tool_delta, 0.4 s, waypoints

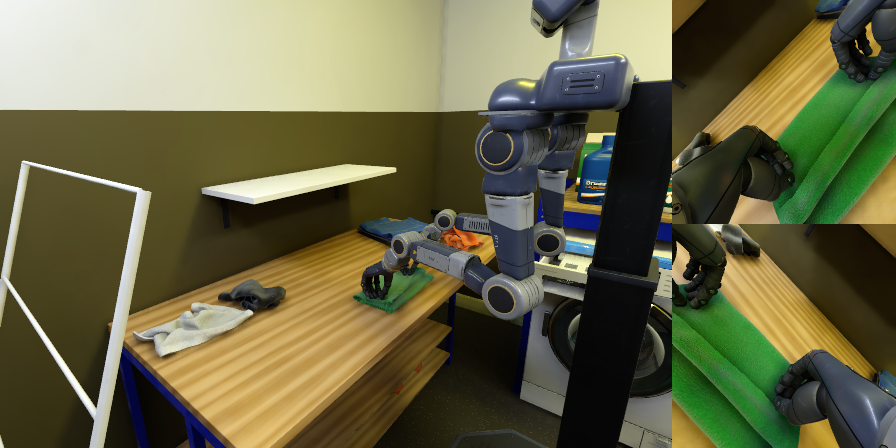R 246 530 1189, -4 100 1, -92 -4 40, 2, tips 15 38 124, 21 55 125, 4 56 125, -12 56 122, -28 58 110. L 126 530 1020, -2 100 3, 61 3 -79, 2, tips 15 -39 124, 21 -55 125, 4 -56 125, -13 -56 122, -28 -58 109. Base. Camera 1354, -1 28 96, 100 3 0

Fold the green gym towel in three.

R499505496496500500501t499499501i500501501m500500500r500499500l500499500 L500504496505500500503t500502500i500498500m500499500l500499500 B500500500
